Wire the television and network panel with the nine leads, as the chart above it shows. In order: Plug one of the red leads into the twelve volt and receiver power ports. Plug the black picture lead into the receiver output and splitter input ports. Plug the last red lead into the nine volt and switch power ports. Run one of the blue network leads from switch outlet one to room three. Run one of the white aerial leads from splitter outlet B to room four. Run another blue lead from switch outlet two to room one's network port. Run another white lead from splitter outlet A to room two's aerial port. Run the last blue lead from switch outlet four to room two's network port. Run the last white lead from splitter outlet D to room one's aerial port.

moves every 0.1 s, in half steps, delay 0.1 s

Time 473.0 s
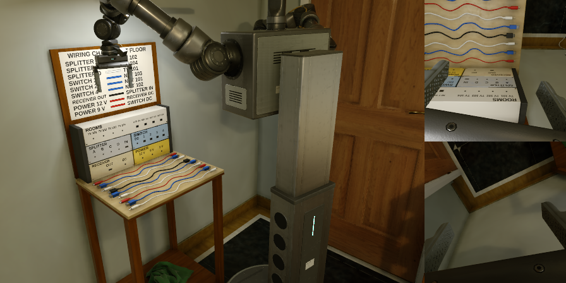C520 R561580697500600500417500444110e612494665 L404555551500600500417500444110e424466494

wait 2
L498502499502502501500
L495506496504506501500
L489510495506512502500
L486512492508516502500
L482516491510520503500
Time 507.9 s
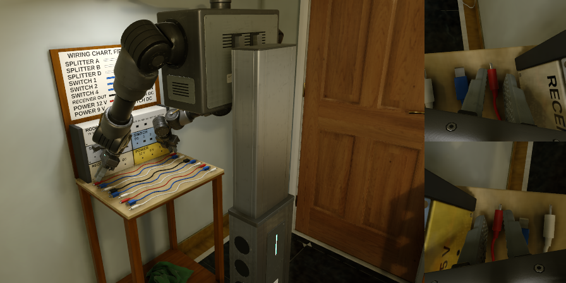C520 R441656641514581556591512460021e504582600 L365656561444581483456488589022e412584500

R498508499 L500510500
R500510500 L500510500
R500510500 L500508500
R500508500 L500508500
R500508500 L499508502
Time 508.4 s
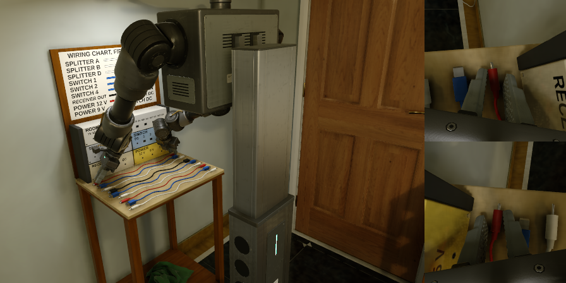C520 R441659641514581556591512460021e502581599 L365658561444581483456488589022e413583501

R500508500 L500508500
R500508500 L500508500
R501506498 L500508500
R501506498 L500506500
R502508501 L501506498
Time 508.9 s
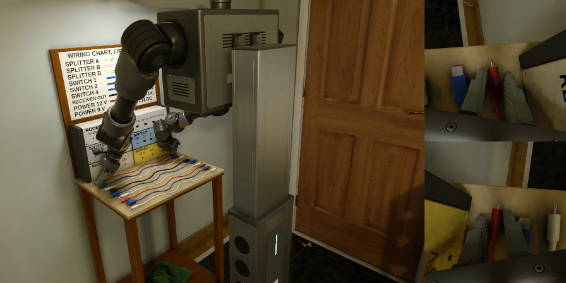C520 R440660641514581556591512460021e501581598 L365661562444581483456488589022e414583503

R500500500 L500500500
hold
L500500500
hold
hold
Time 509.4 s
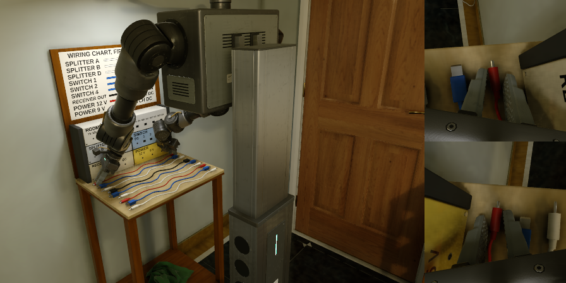C520 R440661641514581556591512460021e501581598 L365661562444581483456488589022e414583503

hold
R504500499498500493500 L503500497494500498500
R507502496495500488500 L506502493489500495500
R508502494494500486500 L509502492488500492500
R508502494496500486500 L510500494487500494500
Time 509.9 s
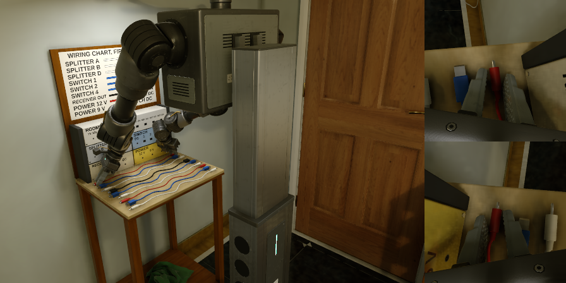C520 R441661640518582555591507460021e499580597 L366661561446582480456493589022e414582504

R505500495496500491500 L507500496491500495500
R503500497
hold
hold
hold
